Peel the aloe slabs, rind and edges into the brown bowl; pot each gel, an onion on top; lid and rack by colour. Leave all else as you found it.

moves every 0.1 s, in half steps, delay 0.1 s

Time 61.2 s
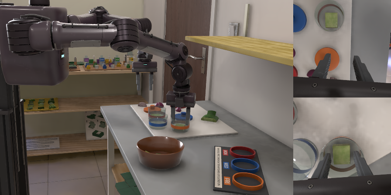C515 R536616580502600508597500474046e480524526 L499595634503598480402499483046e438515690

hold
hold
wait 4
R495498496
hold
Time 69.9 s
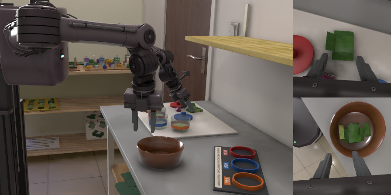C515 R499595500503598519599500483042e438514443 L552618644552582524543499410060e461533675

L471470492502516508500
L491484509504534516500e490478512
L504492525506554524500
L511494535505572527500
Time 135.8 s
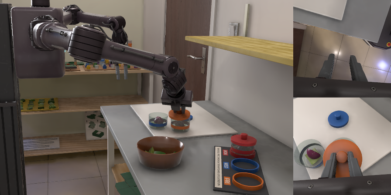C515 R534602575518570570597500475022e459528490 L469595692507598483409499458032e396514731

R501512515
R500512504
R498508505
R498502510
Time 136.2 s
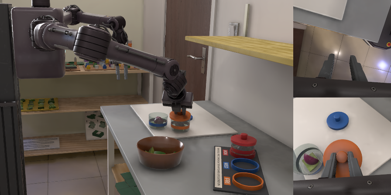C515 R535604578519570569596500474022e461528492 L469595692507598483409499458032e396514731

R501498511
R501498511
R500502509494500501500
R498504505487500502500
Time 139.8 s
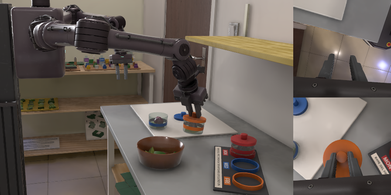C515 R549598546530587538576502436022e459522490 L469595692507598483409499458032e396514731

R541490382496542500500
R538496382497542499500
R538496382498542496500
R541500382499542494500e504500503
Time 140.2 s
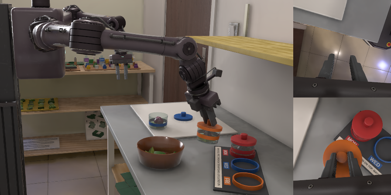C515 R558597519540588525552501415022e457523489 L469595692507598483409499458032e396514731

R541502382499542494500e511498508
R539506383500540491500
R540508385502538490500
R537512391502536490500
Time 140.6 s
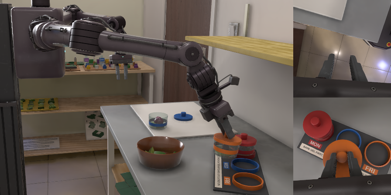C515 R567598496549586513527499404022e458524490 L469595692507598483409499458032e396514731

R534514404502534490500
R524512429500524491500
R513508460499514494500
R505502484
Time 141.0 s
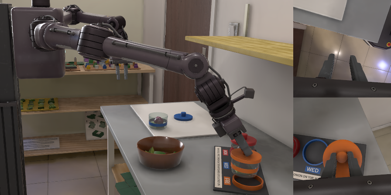C515 R574602474556583501502500400022e464528494 L469595692507598483409499458032e396514731

hold
R497496504500500500500
hold
R497498504
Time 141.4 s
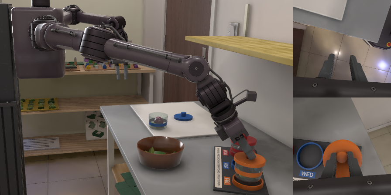C515 R575602472557582500500500400022e464528495 L469595692507598483409499458032e396514731

R496508505502500499500
R496518505
R495520503
R496516502499502498515
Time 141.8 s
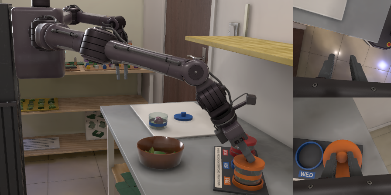C515 R575606473557582500500500400022e464530495 L469595692507598483409499458032e396514731

R496508502
R496502502500500500500
hold
hold
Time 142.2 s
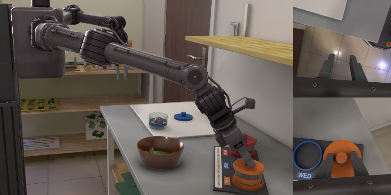C515 R575607473558582500499500400037e464531495 L469595692507598483409499458032e396514731

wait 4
R496494505
hold
hold
hold
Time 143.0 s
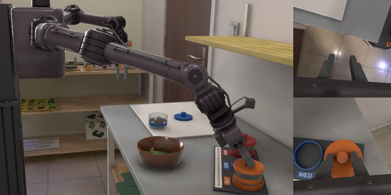C515 R575607473557582500499500400037e464531495 L469595692507598483409499458032e396514731

R471482501
R447466507500498500500
R442462532497492504500e449476457
R451472568496484506500e465480475
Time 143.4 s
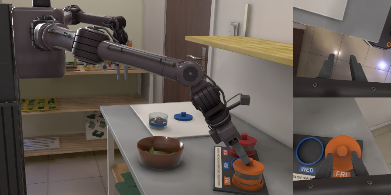C515 R568603474557582500500500400037e454527487 L469595692507598483409499458032e396514731

R464484601494474510500
R472496622492468511500
R477500631492466511500
R476502629495466512500
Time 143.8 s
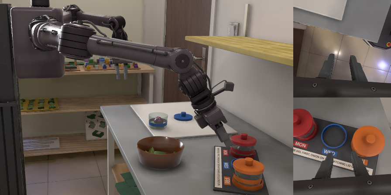C515 R561600497551586507521496402037e453525486 L469595692507598483409499458032e396514731

R476504629495466512500
R476506629496466509500e537490528
R476508629497464508500e542488535
R479508630497464508500
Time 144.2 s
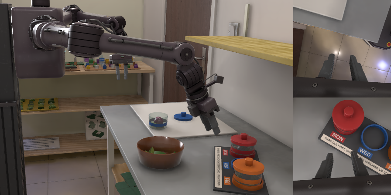C515 R556602526541590515546494411037e460524491 L469595692507598483409499458032e396514731

R478510628498466505500
R478510628500466504500
R475512627500464504500e549496556
R475514627500464504500
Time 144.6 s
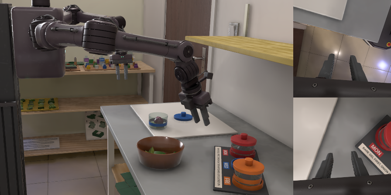C515 R552605554531592524568496427037e469523500 L469595692507598483409499458032e396514731

R477512626502464504500
R474514625504464503500
R474516625504466503500
R476518625504466500500e541506576
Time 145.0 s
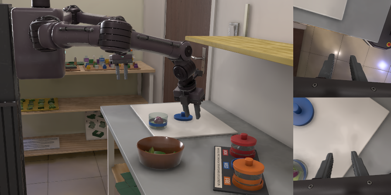C515 R547608582521592532586498448037e479525514 L469595692507598483409499458032e396514731

R475518618506466499500
R476518607504470500500
R482514579504478500500
R490506546504488498500
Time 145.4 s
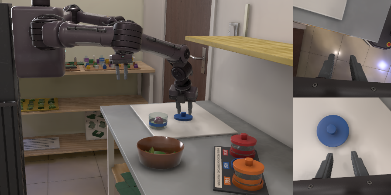C515 R542612605513591539595500468037e484526526 L469595693507598483409499458032e396513731

R496502518502494499500
hold
R498498496
hold
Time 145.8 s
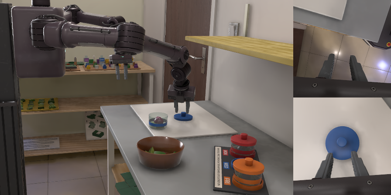C515 R541613612511591541597500475037e485527530 L469595693507598483409499458032e396514731

hold
hold
R498500496
R499500494
hold
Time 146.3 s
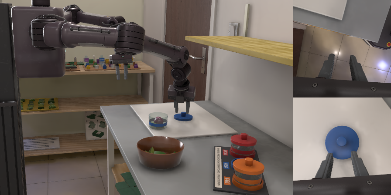C515 R541613612511591541597500474037e485527530 L469595693507598483409499458032e396514731

hold
hold
R500504509
R503512519
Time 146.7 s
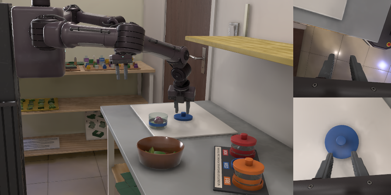C515 R541614612511591541597500474037e485527530 L469595693507598483409499458032e396514731

R504518529502500499500
R507522535
R506518529
R502510517500502500476
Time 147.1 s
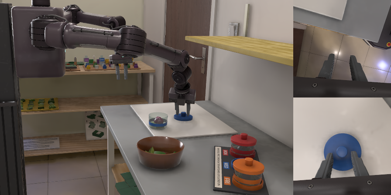C515 R543619619511591541597500474037e486531538 L469595693507598483409499458032e396513731

R499504507
R499502503
hold
hold
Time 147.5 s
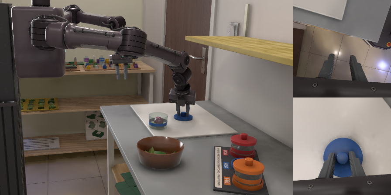C515 R544619620511590541596500474022e487531540 L469595693507598483409499458032e396514731

hold
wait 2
R498482496
R494464492e501480493
R479442472504498503500e494464462
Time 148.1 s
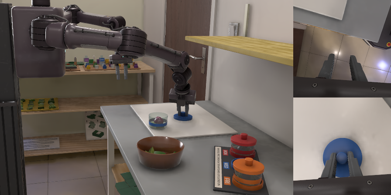C515 R544618620511591541596500474022e487531539 L469595693507598483409499458032e396514731

R460430448505496506500e487464430
R446432424508492507500
R435444412510488506500
R428460404513484503500
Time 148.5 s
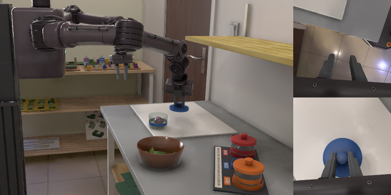C515 R534603608506589546597505478022e480523517 L469595693507598482409499458032e396514731

R424476404514480497500
R427492409515478495500
R436502418514478493500e430504421
R451508440510482493500e448502446
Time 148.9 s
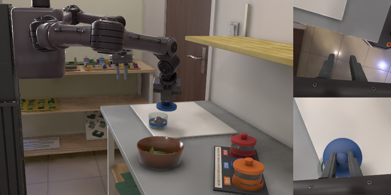C515 R519599588501583555600503493022e464524495 L469595692507598483409499458032e396514731

R468510464506488495500
R486508485
hold
hold
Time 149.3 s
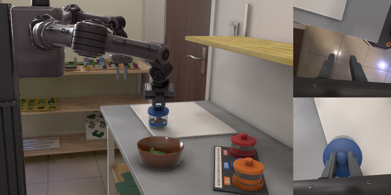C515 R513601581500581559600500500022e459525490 L469595692507598483409499458032e396513731

R497498499
hold
R496500506
R498504514
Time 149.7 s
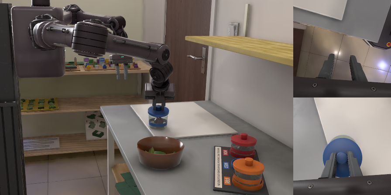C515 R513601581500581559600500500022e459525490 L469595692507598483409499458032e396513731

R497508517
R498508514501500497500
R498510510
R496512505
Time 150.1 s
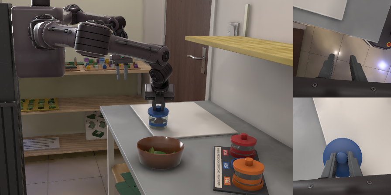C515 R513603585501581559600499500022e461526492 L469595693507598483409499458032e396513731

R496508506
R498502510
R498500510
R498500510
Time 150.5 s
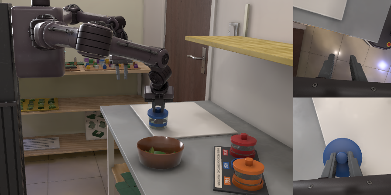C515 R513605586501581559600499500022e462526493 L469595692507598483409499458032e396513731

R499502507494500501500
R498502505487500500500
R498504505484500499500
R498504505484500499500
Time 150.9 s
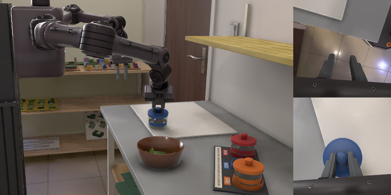C515 R513605588500585553600499500022e466525496 L469595692507598483409499458032e396513731

R497506504484500499500
R497506504485500501500
R498506501489500501500
R499508498
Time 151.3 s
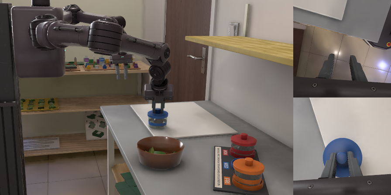C515 R513607589500590543600500500022e470524501 L469595692507598483409499458032e396513731

R498512496
R496520497
R496528497
R498532496
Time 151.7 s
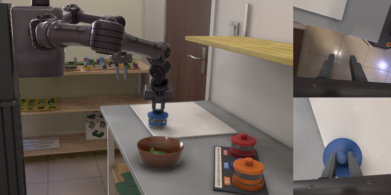C515 R513608589501590543600499500022e470524501 L469595692507598483409499458032e396513731

R498532496
R497530495
R497518495
R497502495e503490505
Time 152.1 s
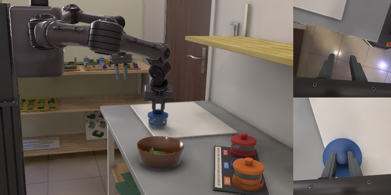C515 R513608589501590544600499500022e470525501 L469595693507598483409499458032e397513731

R495486496
R496474497
R496474500
hold
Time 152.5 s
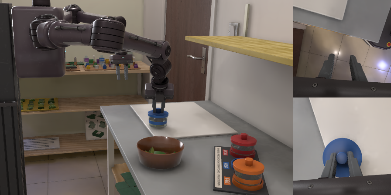C515 R514605589500591542600500500022e470522501 L470595693507598483409499458032e396513731

hold
hold
hold
hold
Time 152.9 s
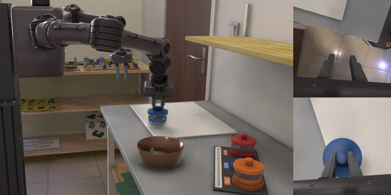C515 R513604589500591542600500500022e470522501 L469595692507598483409499458032e396513731

hold
hold
hold
R504496487498506501500
R515492468496512502500
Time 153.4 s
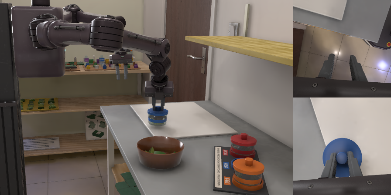C515 R513604589500591542600500500022e470522501 L469595692507598483409499458032e396513731

R531486442492522502500
R542482416488532504500
R550482400487538505500
R556484395488542504500
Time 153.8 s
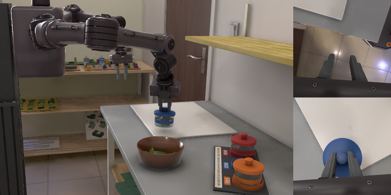C515 R523601571507594534597502476022e465521496 L469595692507598483409499458032e396513731

R560486393487544502500e487488488
R562488392488544499500
R563488394490544498500
R563490396492546497500
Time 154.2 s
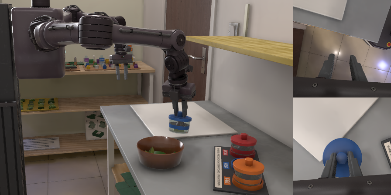C515 R535598550515596524586500449022e463520494 L469595692507598483409499458032e396514731

R566496397494550496500
R570498399495550494500
R571500401496550493500e517498516
R574504404500552491500e523498522
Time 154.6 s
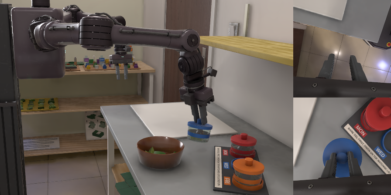C515 R550598527524596513561495421022e463520494 L469595692507598483409499458032e396514731

R580506410503552489500
R582510413504554487500
R582512422506552486500
R579512435509548487500
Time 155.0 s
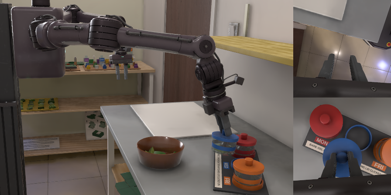C515 R570601505536593503519496402022e471523503 L469595692507598483409499458032e396514731

R559510457508536489500
R536506479504522491500
R515500495504510494500
R500498500
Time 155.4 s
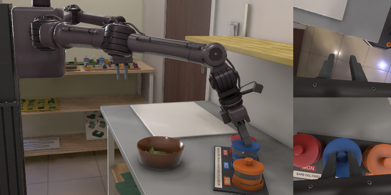C515 R580603498542591500500500400022e478527512 L469595692507598483409499458032e396514731

R496498502499500498500
R495498503
hold
hold
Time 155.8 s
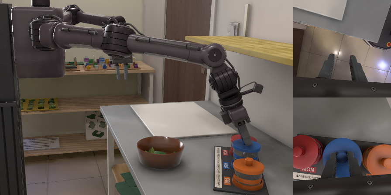C515 R580603498542591500500500400022e477527511 L469595692507598483409499458032e396514731

hold
hold
R495496503
hold
R495496503
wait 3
R496510500
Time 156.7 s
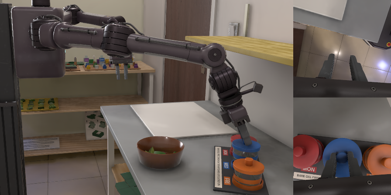C515 R580603498542591500500500400022e477527511 L469595692507598483409499458032e396514731

R496520500502500499500
R496522502
R495516503500500500515
R495508503
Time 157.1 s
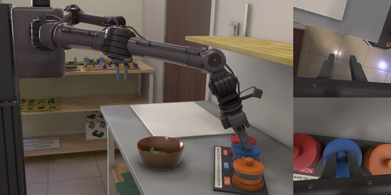C515 R580607498542591500500500400022e478530512 L469595692507598483409499458032e396514731

R494502501
hold
hold
hold
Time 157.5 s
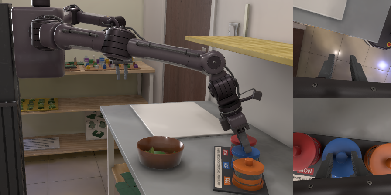C515 R580608498542591500500500400037e478530512 L469595692507598483409499458032e396514731

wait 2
R473482500
R448468504500500500533
R429462519
R420462536
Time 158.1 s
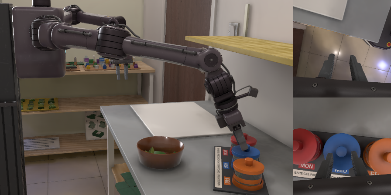C515 R573604499542591500500500400037e467526498 L469595692507598483409499458032e396514731

R414464551
R409466564
R420470559
R442478541
